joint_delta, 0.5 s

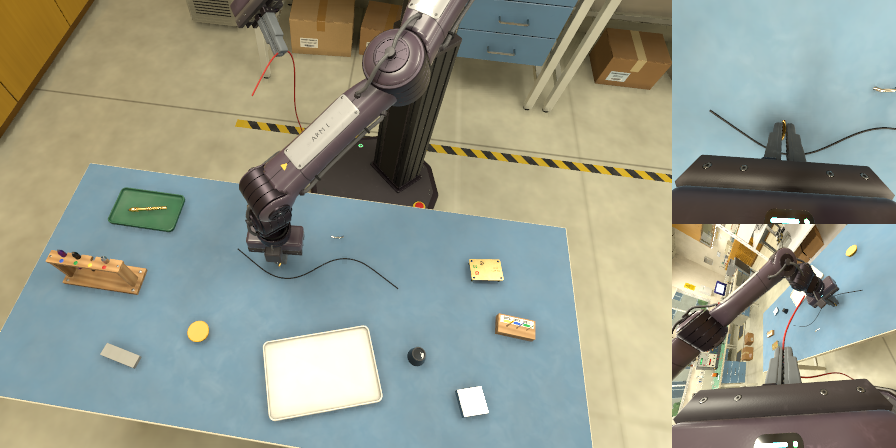R joints 100 45 -124 126 -3 0 -42, 395 72 345, 13 87 -48, 46 -48 -75, 1. L joints 59 21 -84 27 -62 -7 142, 573 293 12, 0 -1 -100, -76 65 0, 6. Torso joints 879. Camera 719 678 895, -30 -38 -88, -81 59 2

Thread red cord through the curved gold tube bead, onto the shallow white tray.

R486475510486508479503499 L501609540635496524475499
